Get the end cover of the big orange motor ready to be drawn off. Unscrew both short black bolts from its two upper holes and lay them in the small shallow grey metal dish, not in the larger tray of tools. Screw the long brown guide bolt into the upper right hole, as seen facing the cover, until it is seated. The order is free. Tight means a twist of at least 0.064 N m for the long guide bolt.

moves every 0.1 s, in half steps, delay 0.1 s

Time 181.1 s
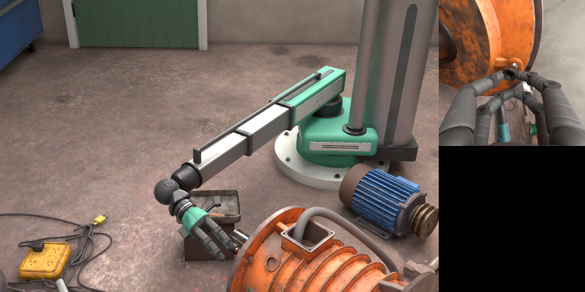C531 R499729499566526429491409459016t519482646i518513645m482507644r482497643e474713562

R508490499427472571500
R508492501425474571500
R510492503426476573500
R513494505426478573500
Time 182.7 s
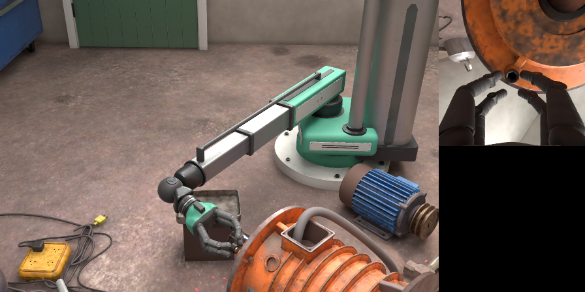C531 R502724500567517428573472562028t519477647i518522646m482519646r482482646e476713564

R487508495565518436500
R489510493573520431500
R491512495575520431500
R492512497575522431500r500499500
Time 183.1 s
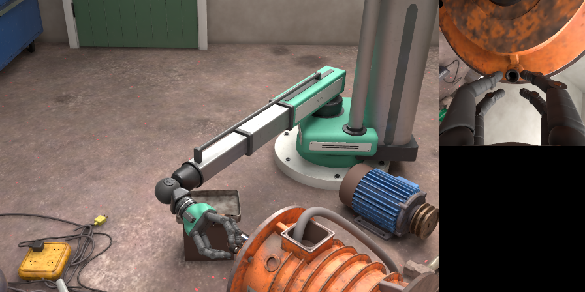C531 R500726499567521429552419525028t518478647i518522646m482522646r482479646e474713563

R494514499575524433500
R496514502575526433500
R499514506573526433500
R501514508573528433500
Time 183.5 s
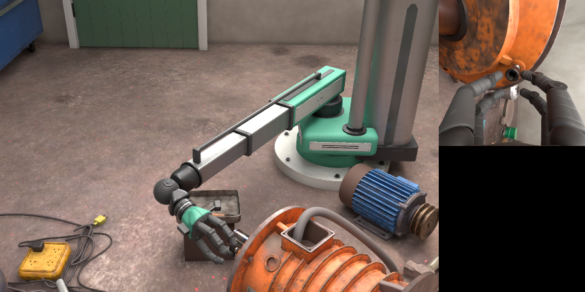C531 R499729499566526429503405468029t518478647i518523646m482522646r482478646e474713562

R503512508573528433500
R507510509573530431500
R507508511571532432500
R510506513569532432500
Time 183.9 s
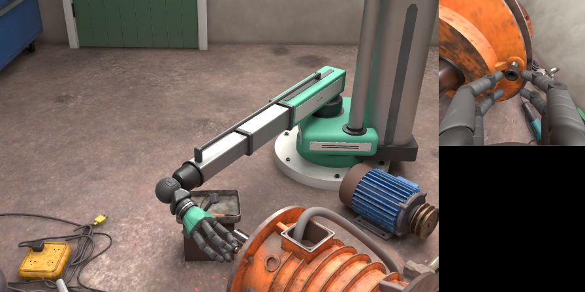C531 R500732501565530430450447431029t518478647i518523646m482522646r482478646e475713563

R511504511569532430500
R515502508569532430500
R513500505552524446500t500505500i500496501m500495501r500504501
R508498501523512473500m500495500
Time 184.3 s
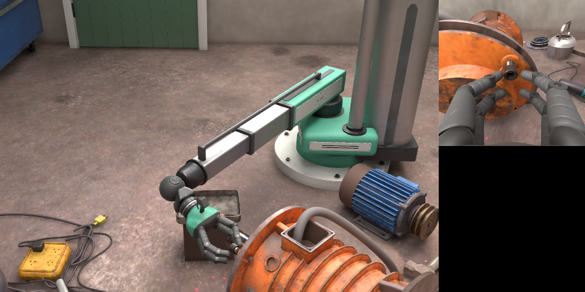C531 R502733504565532431424516437029t518478647i518523646m482522646r482482645e477713566

Rt500503500i500496500m500495500r500501502
Rt500499500i500494500m500494500r500501502
R503498494i500494500m500495500r500502502
Rt500499499m500495500
